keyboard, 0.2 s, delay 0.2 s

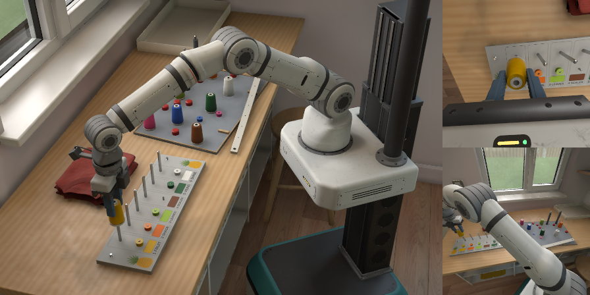R -289 1040 1158, -1 100 0, 28 0 96, 33. Base. Camera 1176, -1 60 80, 100 2 0

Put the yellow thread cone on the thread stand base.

> d1 f27 x6
